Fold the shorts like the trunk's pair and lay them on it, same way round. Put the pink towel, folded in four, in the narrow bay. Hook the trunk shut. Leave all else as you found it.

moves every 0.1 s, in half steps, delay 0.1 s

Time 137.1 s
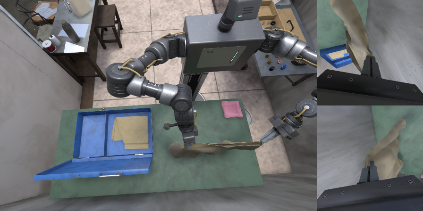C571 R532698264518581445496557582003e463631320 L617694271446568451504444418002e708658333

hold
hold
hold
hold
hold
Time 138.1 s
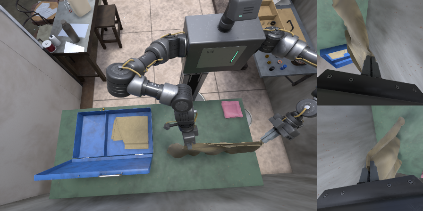C571 R532698264518581445495557582003e463631320 L617694271446568451504444418002e708658333

hold
hold
hold
hold
hold
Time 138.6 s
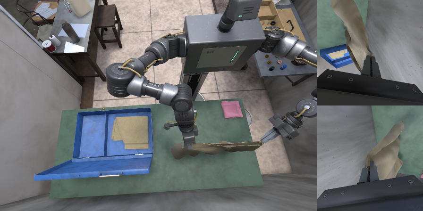C571 R532698264518581445495557582003e463631320 L617694271446568451504444418002e708658333

hold
hold
hold
hold
hold
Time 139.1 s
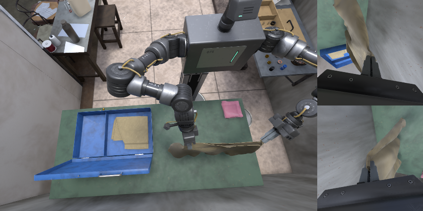C571 R532698264518581445495557582003e463631320 L617694271446568451504444418002e708658333

hold
hold
hold
hold
hold
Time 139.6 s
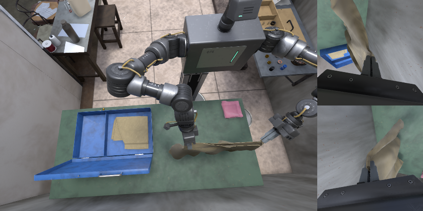C571 R532698264518581445495557582003e463631320 L617694271446568451504444418002e708658333

hold
hold
hold
hold
hold
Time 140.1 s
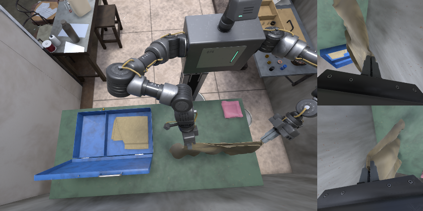C571 R532698264518581445495557582003e463631320 L617694271446568451504444418002e708658333

hold
hold
hold
hold
hold
